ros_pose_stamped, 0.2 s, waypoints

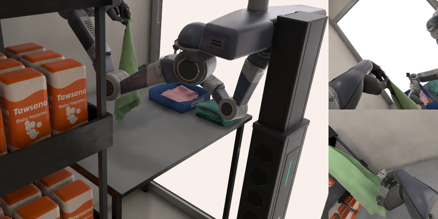R 526 23 987, -17 95 -26, 99 17 0, 32, tips 16 25 123, 21 71 125, 4 73 125, -12 72 122, -27 74 109. L 525 103 1246, 0 -71 -71, 0 71 -71, 0, tips 15 -45 121, 21 -58 125, 4 -56 124, -13 -53 122, -28 -55 109. Base. Camera -556 1014 1560, 61 -66 -44, -71 -70 6
right_pose: {position: {x: 0.5264, y: 0.0231, z: 0.9873}, orientation: {x: -0.511, y: -0.608, z: -0.391, w: 0.465}}
right_gripper: {position: 0.0323}
right_thumb: {thumb_x: 0.0155, thumb_y: 0.0247, thumb_z: 0.1233}
right_index: {index_x: 0.0209, index_y: 0.0712, index_z: 0.1249}
right_middle: {middle_x: 0.0043, middle_y: 0.0728, middle_z: 0.1247}
right_ring: {ring_x: -0.0123, ring_y: 0.0717, ring_z: 0.1218}
right_little: {little_x: -0.0274, little_y: 0.0737, little_z: 0.1092}
left_pose: {position: {x: 0.5254, y: 0.1034, z: 1.2462}, orientation: {x: -0.001, y: 0.924, z: -0.383, w: 0.001}}
left_gripper: {position: 0.0000}
left_thumb: {thumb_x: 0.0155, thumb_y: -0.0448, thumb_z: 0.1215}
left_index: {index_x: 0.0208, index_y: -0.0581, index_z: 0.1249}
left_middle: {middle_x: 0.0036, middle_y: -0.0556, middle_z: 0.1236}
left_ring: {ring_x: -0.0128, ring_y: -0.0534, ring_z: 0.1217}
left_little: {little_x: -0.0277, little_y: -0.0551, little_z: 0.1092}
base: {forward: 0.0000, left: 0.0000, turn_left: 0.000}

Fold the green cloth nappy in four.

right_pose: {position: {x: 0.5244, y: 0.0354, z: 0.9853}, orientation: {x: -0.511, y: -0.608, z: -0.391, w: 0.465}}
right_gripper: {position: 0.0282}
right_thumb: {thumb_x: 0.0149, thumb_y: 0.0260, thumb_z: 0.1240}
right_index: {index_x: 0.0209, index_y: 0.0691, index_z: 0.1250}
right_middle: {middle_x: 0.0043, middle_y: 0.0710, middle_z: 0.1248}
right_ring: {ring_x: -0.0123, ring_y: 0.0714, ring_z: 0.1218}
right_little: {little_x: -0.0273, little_y: 0.0733, little_z: 0.1092}
left_pose: {position: {x: 0.5257, y: 0.1032, z: 1.2462}, orientation: {x: -0.001, y: 0.924, z: -0.383, w: 0.001}}
left_thumb: {thumb_x: 0.0173, thumb_y: -0.0560, thumb_z: 0.1166}
left_index: {index_x: 0.0202, index_y: -0.0488, index_z: 0.1216}
left_middle: {middle_x: 0.0038, middle_y: -0.0534, middle_z: 0.1226}
left_little: {little_x: -0.0276, little_y: -0.0551, little_z: 0.1092}
